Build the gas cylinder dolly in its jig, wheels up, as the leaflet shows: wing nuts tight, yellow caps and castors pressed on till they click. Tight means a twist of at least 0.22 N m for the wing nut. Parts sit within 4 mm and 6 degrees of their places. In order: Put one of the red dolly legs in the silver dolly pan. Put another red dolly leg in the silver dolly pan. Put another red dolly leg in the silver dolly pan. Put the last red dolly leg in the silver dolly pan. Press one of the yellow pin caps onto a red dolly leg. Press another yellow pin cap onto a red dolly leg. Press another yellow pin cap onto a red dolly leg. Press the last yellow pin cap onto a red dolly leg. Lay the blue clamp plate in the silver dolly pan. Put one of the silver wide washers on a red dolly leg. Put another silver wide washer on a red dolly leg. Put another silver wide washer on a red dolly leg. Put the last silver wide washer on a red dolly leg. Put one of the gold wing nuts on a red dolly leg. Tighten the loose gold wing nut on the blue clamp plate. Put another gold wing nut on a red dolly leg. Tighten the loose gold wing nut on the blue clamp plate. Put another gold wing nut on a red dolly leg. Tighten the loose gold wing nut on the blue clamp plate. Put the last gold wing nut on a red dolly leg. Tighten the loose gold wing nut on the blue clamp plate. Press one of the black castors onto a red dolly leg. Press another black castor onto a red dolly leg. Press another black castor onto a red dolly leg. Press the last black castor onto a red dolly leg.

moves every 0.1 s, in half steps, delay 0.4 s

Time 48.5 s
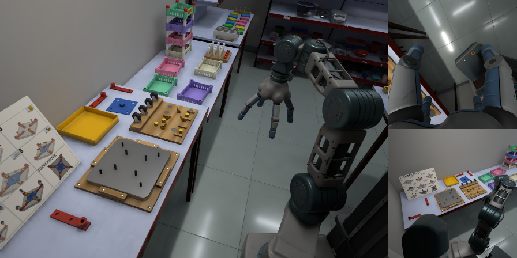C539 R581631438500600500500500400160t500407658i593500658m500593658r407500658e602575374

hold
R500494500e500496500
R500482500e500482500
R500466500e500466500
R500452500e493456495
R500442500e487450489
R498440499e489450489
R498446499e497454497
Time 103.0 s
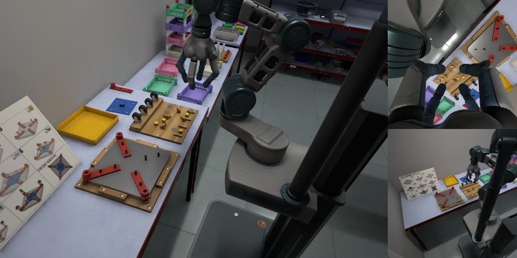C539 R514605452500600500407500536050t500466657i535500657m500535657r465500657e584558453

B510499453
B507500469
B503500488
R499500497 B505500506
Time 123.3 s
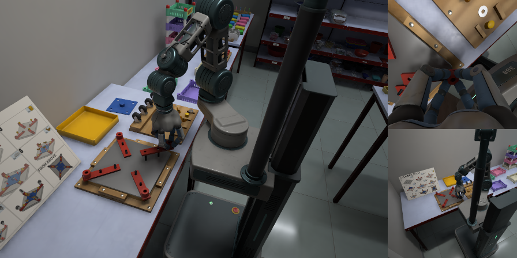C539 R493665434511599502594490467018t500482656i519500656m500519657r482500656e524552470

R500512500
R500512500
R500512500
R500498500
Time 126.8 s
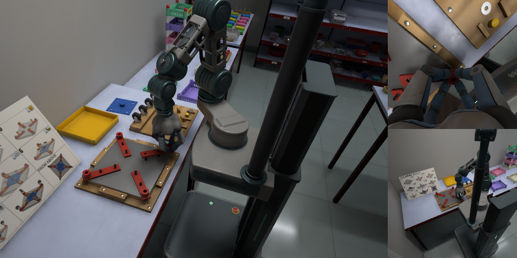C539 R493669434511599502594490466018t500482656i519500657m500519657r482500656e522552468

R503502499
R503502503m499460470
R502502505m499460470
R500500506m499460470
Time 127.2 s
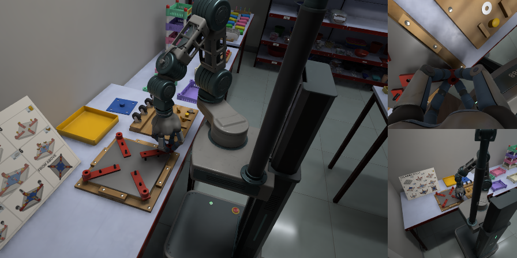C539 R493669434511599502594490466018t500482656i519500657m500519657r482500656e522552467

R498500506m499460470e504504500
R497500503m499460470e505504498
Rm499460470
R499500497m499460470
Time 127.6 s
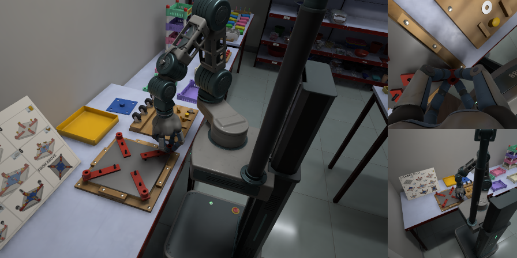C539 R493669434511599502594490466018t500482656i519500656m500519657r482500656e522552467

Rm499460470r540500469
Rm499460470
Rm498460470
Rm498460470
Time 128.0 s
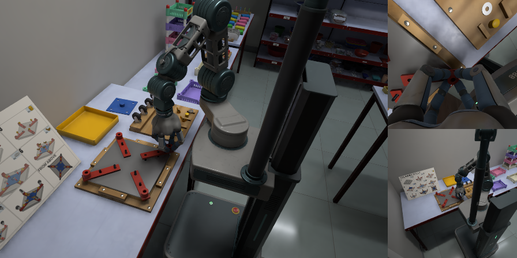C539 R493669434511599502594490467018t500482656i519500656m500519657r482500656e522553467

Rm498460470
Rm498460470
R499506502m498460470
R499510502m498460470
R500512500m498460470
R500510500m498460470
R500512500m498460470
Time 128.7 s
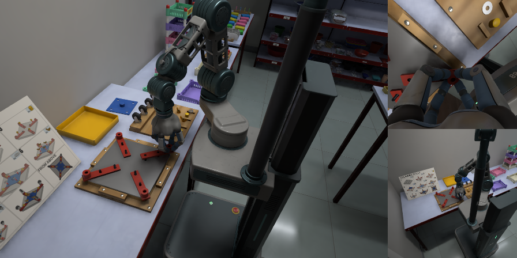C539 R493669434511599502594490466018t500482656i519500656m500519657r482500656e522553467

R499508502m498460470
Rm498460470
R500500500i462500473m498460470
Rm498460470
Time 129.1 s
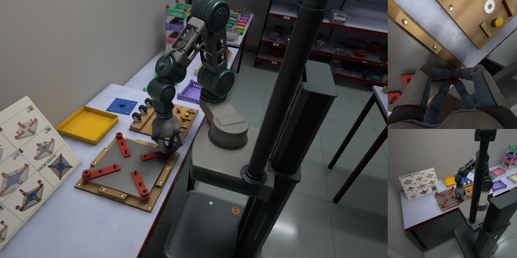C539 R493672434511599502594490467018t500482656i519500657m500519657r482500656e521553466

Rm498460470
Rm498460470
Rm498460470
Rm498460470
Rt500516492i475500486m499474484r526500484
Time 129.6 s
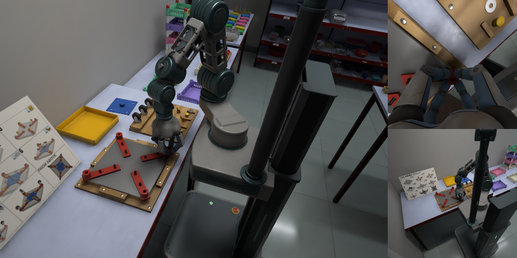C539 R493672434511599502594490466018t500482656i519500656m500519657r482500656e520553465

R499500502t500503499i496500498m500495498r505500498
R499498502t500498500i502500500m500502500r498500500
Rt500496500i504500500m500504500r497500500
R500490500t500495500i505500500m500506500r494500500
R498468499t500493500i506500500m500506500r494500500
R493456506499504504500t500495500m500504500
R483464526500512506500t500497501
R474480554502526507500
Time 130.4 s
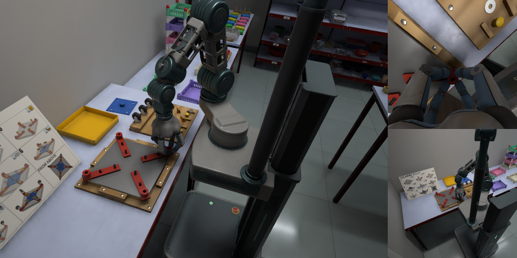C539 R493672434511599502594490466024t500479656i522500657m500522657r479500657e520553465

R466494588503542508500
R462504614503554508500
R459510626502560507500
R459514628502560507500
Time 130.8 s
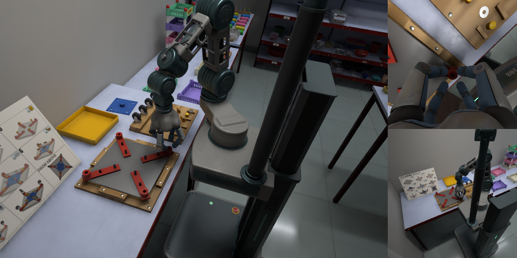C539 R491665436509600501592492463035t500473657i527500657m500527657r473500657e526552470

R460514624502558507500
R465510611502552507500
R473508586502540505500
R481504555501526503500
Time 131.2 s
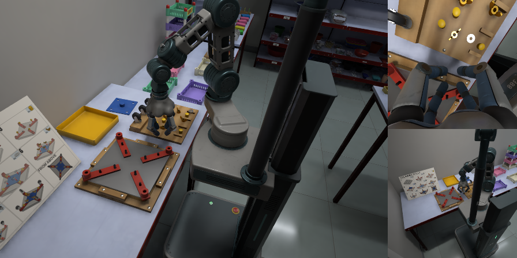C539 R483665457504600500574497433036t500472658i528500657m500527657r473500657e530551476

R491502524502512501500
R498500506502504501500
hold
hold
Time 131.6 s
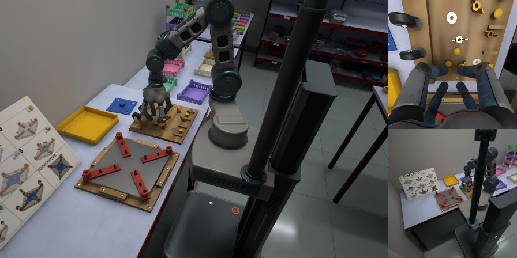C539 R476668480501600499545499411036t500472658i528500657m500527657r473500657e528553481

R500506500t500503500i498500500m500497500r503500500
R500510500t500504499i496500499m500495499r505500499
R500512500t500512495i482500493m500482492r518500492
R500512500t500504498i495500498m500495498r505500498
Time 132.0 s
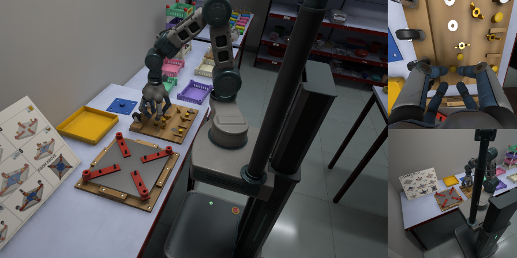C539 R475668483500600500540500408036t500472658i528500657m500527657r473500657e527553482

R502514501t500510496i485500493m500485493r515500493
R502514501t500498502i502500502m500502502r498500502
R500514500t500505498i492500497m500492497r508500497
R500516500t500492504i510500506m500511506r488500506
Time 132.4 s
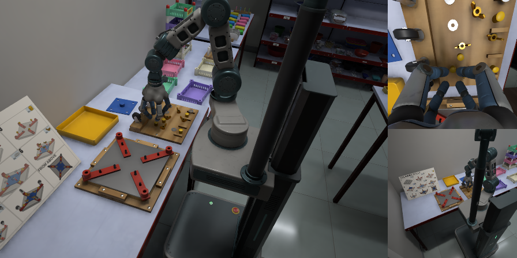C539 R475670483500600500540500408025t500477656i523500656m500521656r479500656e526553482

R500518500
R499518502t500493503
R502520501
R502520501m500502500
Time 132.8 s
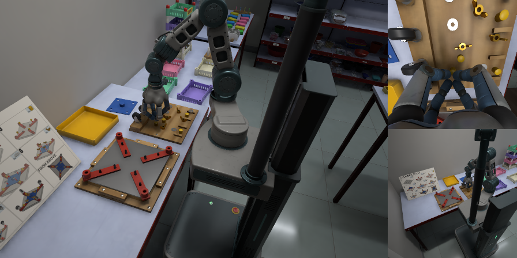C539 R475673483500600500540500408012t500482655i515500653m500514653r487500653e524554482

R502518501i501500500
R500514500e499510502
Re502508501
hold
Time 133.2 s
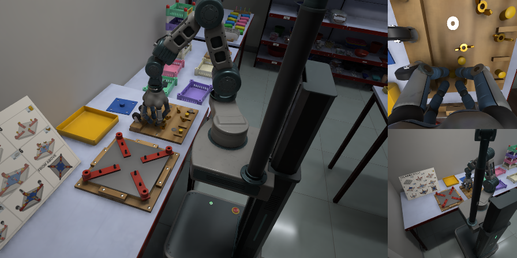C539 R475676483500600500540500408028t500476657i523500658m500523658r476500658e521555482

hold
hold
hold
Rt500505500i495500500m500495500r506500500
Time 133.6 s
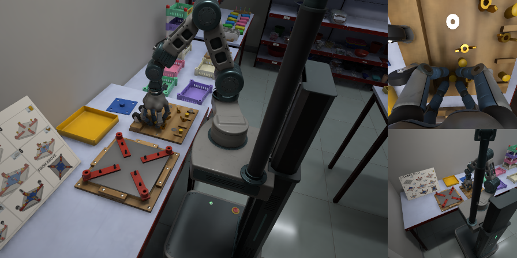C539 R476679483500600500540500408029t500476657i524500658m500524657r476500658e519557482

hold
Rt500505500i495500500
Rt500505500i495500500m500495500r506500500
Rt500505500i495500500m500495500r506500500
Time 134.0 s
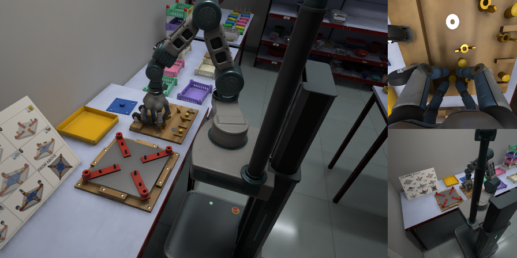C539 R475679483500600500540500408029t500476657i524500658m500524657r476500658e519557482

Rt500505500i495500500m500495500r506500500
Rt500504498i494500497m500494497r507500497
Rt500511493i481500489m500482490r519500489
Rt500519488i471500481m500472481r529500480
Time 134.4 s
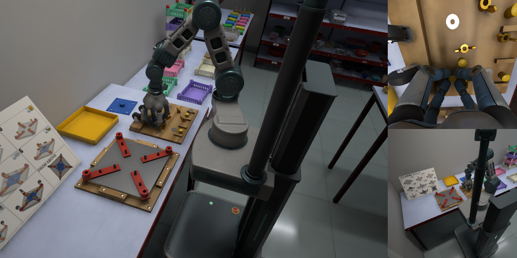C539 R475679483500600500540500408018t500482657i518500658m500519657r482500658e519557482

Rt500520487i468500478m500469478r532500477
R500488500t500519488i469500479m500470479r531500478
R500468500
R494458489500504500500
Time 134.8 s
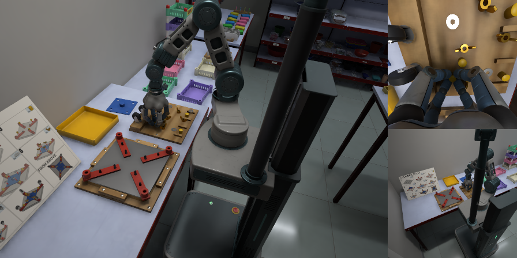C539 R475679483500600500540500408013t500484657i516500658m500516658r485500658e519557482

R480464469500512500500
R459476441500520500500
R440484417500530500500
R430488399500536500500
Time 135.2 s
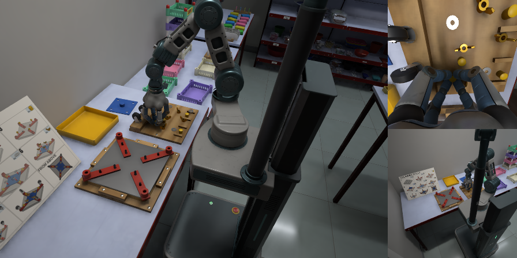C539 R475676483500600500540500408011t500485656i516500657m500516657r486500657e522556482

R426488392500538500500
R428490392498538499500
R429490397498536499500
R438492411500532500500
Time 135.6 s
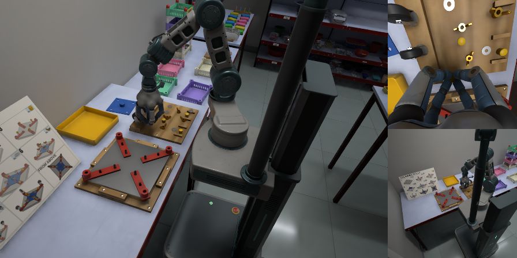C539 R468671472500600500527500404011t500485656i516500657m500516657r486500657e519555478

R455494433499524502500
R474496462499514502500
R489498485
hold
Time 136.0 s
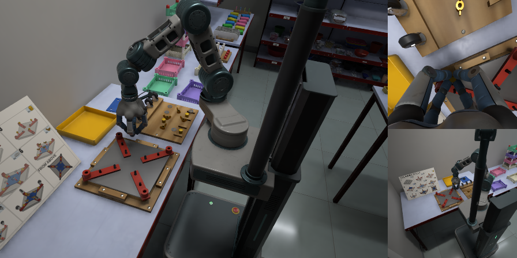C539 R453668450500600500500500400011t500485656i516500657m500516657r486500657e506557468

Rt500518490m500470479
hold
Rt500522487i464500473m500465473r536500473
R497502501t500530478i454500458m500455459r545500458
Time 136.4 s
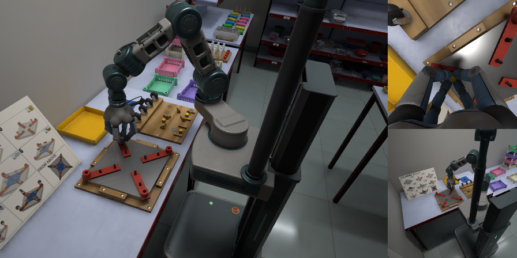C539 R447667441500600500489500401011t500485656i516500657m500516657r486500657e500559463

R496504500t500531477i453500456m500454457r547500456
R497510501m500454456r547500455
R500518500
R500522500
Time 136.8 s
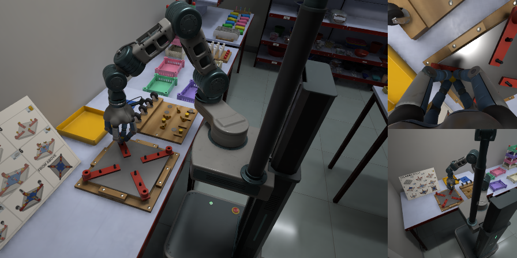C539 R447667441500600500489500401011t500485656i515500657m500515657r486500657e500559463

R500524500
R500524500
R500522500
R500530500
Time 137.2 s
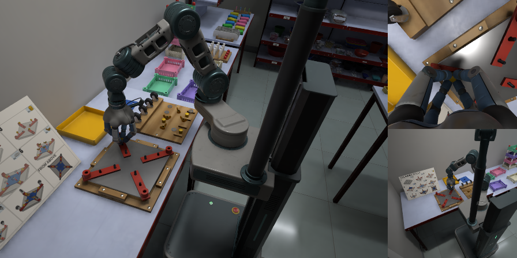C539 R446670441500600500489500401010t500486656i515500657m500515657r486500657e499560463

R500534500t500531476m500454457
R500526500
R500516500
R500508500
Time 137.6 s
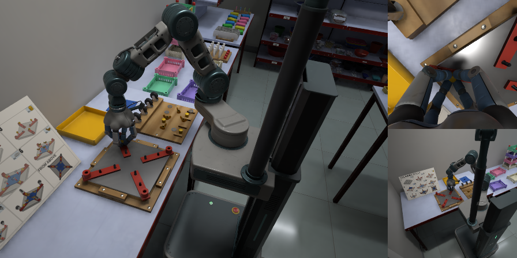C539 R446673441499600500489500401010t500486656i515500657m500515657r486500657e497561462

R500502500
R500500500
hold
hold
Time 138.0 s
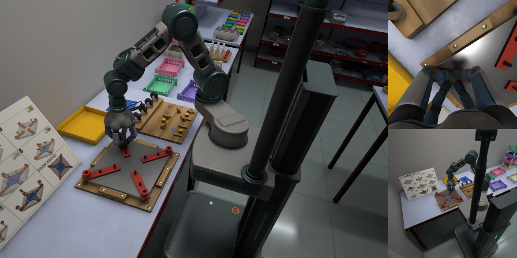C539 R446673441499600500489500401010t500486655i515500657m500515656r486500657e497561462

Rt500524484i462500470m500462470r538500469
Rt500509495i485500492m500485492r515500492
R500500500t500499500i501500500m500501500r499500500
Rt500497500i503500500m500503500r497500500
Rt500496500i505500500m500505500r496500500
Rt500493501i507500500m500506500r492500500
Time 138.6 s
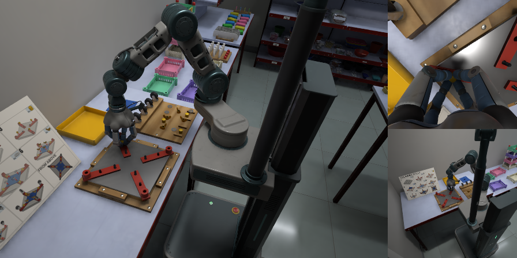C539 R446673441500600500489500401011t500486655i515500657m500516657r486500657e497561462

Rt500492501i507500500m500506500r492500499
Rt500496501i504500500m500504500r495500500
Rt500499501
R500498500
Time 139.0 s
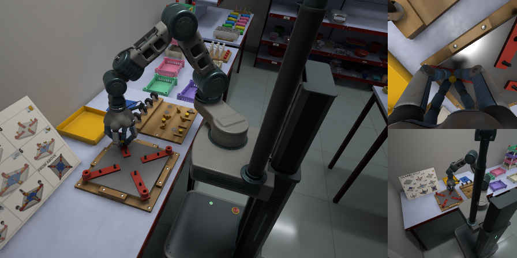C539 R446673441500600500489500401019t500482656i519500657m500520657r482500657e497560462

R500494500
R500478500
R504462501
R523464511500494500500
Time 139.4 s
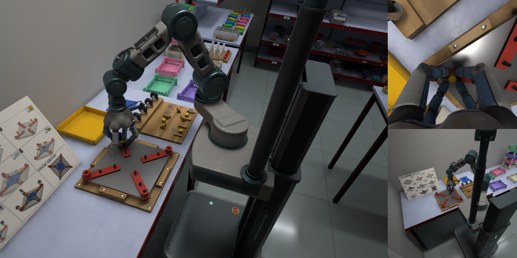C539 R446673441500600500489500401029t500476657i524500657m500524657r476500657e497560462

R548476525500486500500
R578490543500478500500t500499500
R601500555501472498500
R614506560501468498500
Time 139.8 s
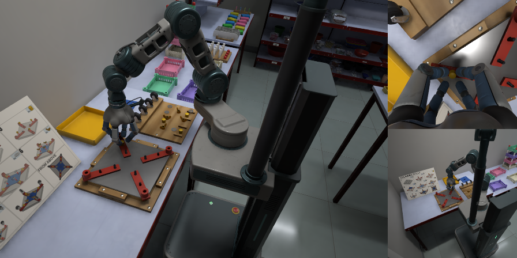C539 R447667441499600500489500401029t500477657i524500657m500524657r476500657e499559463

R616508560501466498500
R617508563500466500500e608490538
R617508563499466497500e615496530
R616506560499468497500e614500517
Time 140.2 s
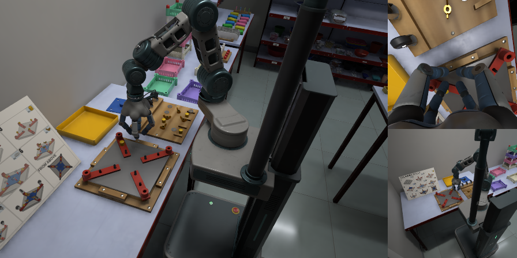C539 R464666450499600500506500400030t500476657i524500657m500524657r476500657e513554469

R606506554501470498500e606498505
R582506543500476500500e582498498
R559504532501482498500e555498496
R528502517e527500496
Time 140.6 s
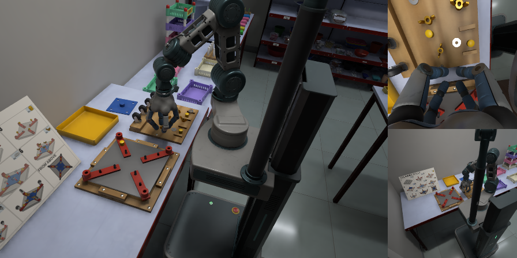C539 R488667463500600500531500405030t500476657i524500657m500524657r476500657e535552477

Re507500498
R500500500
R500500500500500500500
hold
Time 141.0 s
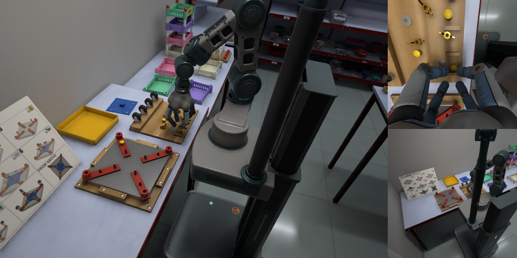C539 R503668472500600500545500411030t500476657i524500657m500524657r476500657e553551478

hold
R499506502t500504500i496500500m500496500r504500500
R499512502
R501514503t500504500r504500500
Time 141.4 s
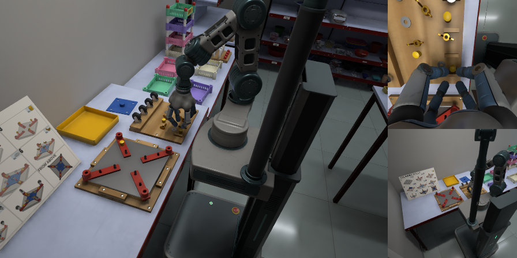C539 R504668472500600500546500411030t500476657i524500657m500524657r476500657e554551477

R502514501t500503499i495500499m500496499r505500498e493506491
R502514501t500509496i487500494m500488495r514500494
R502514501t500500501i500500501m500500501r500500501
R499514502t500498502r497500502
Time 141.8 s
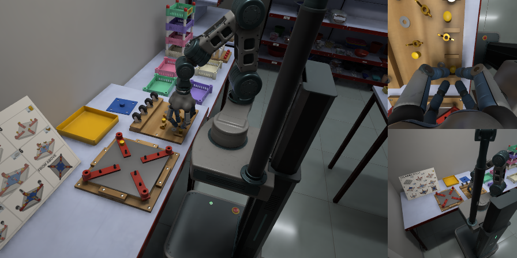C539 R504670472500600500546500411024t500479657i521500657m500521657r479500657e553551477

R499514502t500495502i506500503r493500503
R500514500
R502514501
R501516503
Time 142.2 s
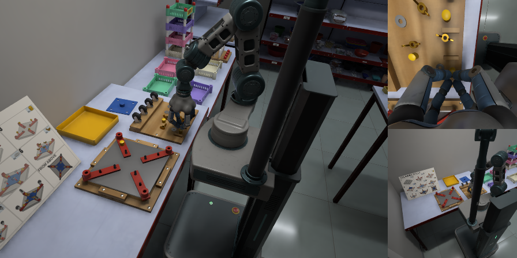C539 R504673472500600500546500411014t500483656i515500655m500516655r485500655e551552476

R502516507
R503512510
R505506510
R502506505
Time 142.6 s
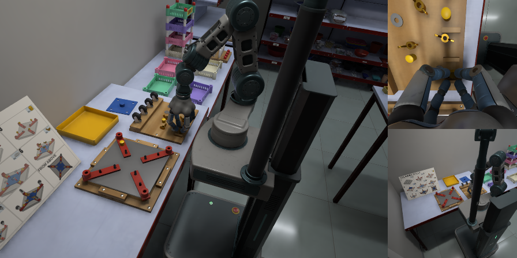C539 R504676473500600500546500411021t500480657i519500657m500520658r480500657e548553476

R499510497
hold
hold
hold
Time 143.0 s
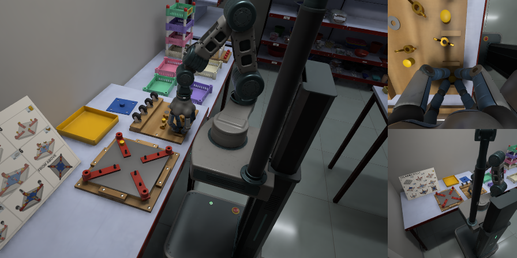C539 R505678474500600500546500411021t500480657i520500657m500520658r480500658e546554477

Rt500505500i495500500m500495500r505500500
hold
Rt500505500i495500500m500494500r505500500
Rt500501499i498500499m500498499r502500499
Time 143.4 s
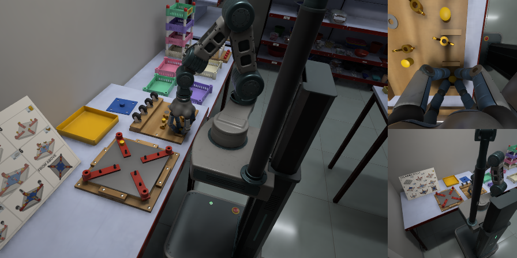C539 R505679474500600500546500411021t500480657i520500657m500520658r480500658e545554476

Rt500508495i487500492m500486492r514500492
Rt500516490i475500484m500475484r525500484
R500498500t500521487i469500478m500468478r532500478
R500478500t500519488i470500479r531500479
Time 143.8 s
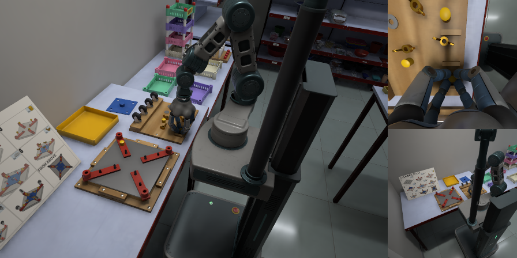C539 R505679474500600500546500411015t500483658i517500658m500517659r483500658e545554476

R498458495500498500500t500519489i470500480r530500480
R487454473500492500500
R474462447500482500500i471500481
R458466415500472500500
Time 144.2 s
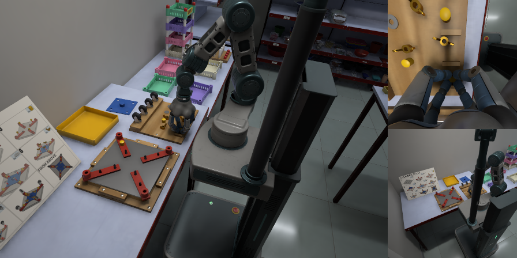C539 R505679474500600500546500411012t500485656i515500656m500516657r484500657e545554476

R449468394500464500500
R445468382501460498500
R443472381498460499500e420500486
R445480384498462499500e409500480
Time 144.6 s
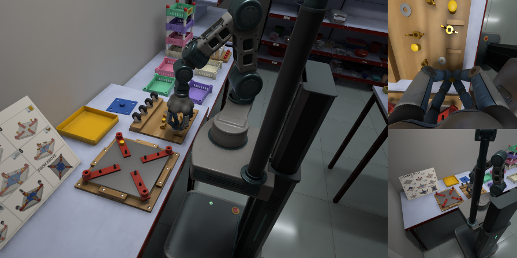C539 R501670467500600500553500415011t500485656i515500656m500516657r484500657e550552476

R448494396500466500500e412504466
R465514424500474500500
R483530457499486502500
R492524486497494501500
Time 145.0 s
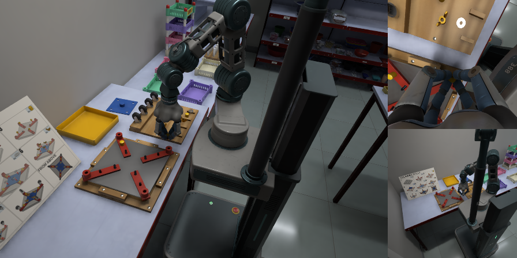C539 R490663442500600500574500433011t500485656i515500656m500516657r484500657e539552473

R499510497
hold
hold
hold
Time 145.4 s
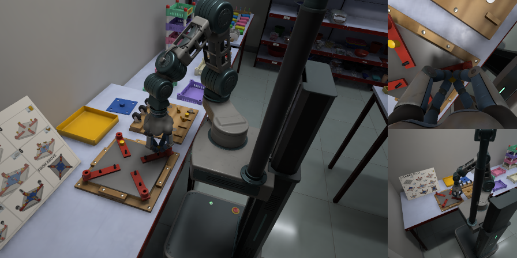C539 R484667429500600501584500445011t500485656i515500656m500516657r484500657e524554466

R497502501t500526482i460500467m500458464r542500465
R497504503t500530478i455500459m500453456r546500457
R497512501t500531478r547500457
R500518500i455500459m500453456
R500522500m500453455
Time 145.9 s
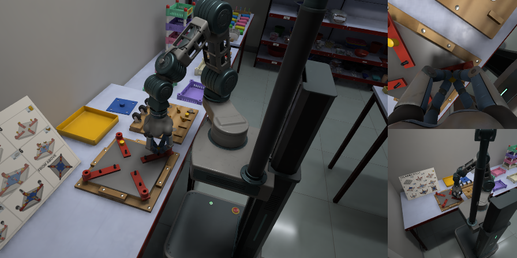C539 R483667429500600500584500446011t500485656i515500656m500516657r484500657e523554465

R500522500
R499524502
R499522502
R499526502
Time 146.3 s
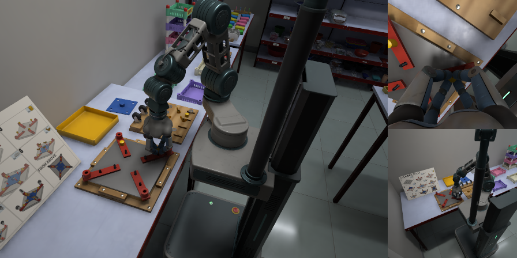C539 R483670429500600500584500446011t500486655i514500656m500515657r485500657e522555464

R499532502t500531476i455500458m500454457
R499526502
R499516502
R499508502
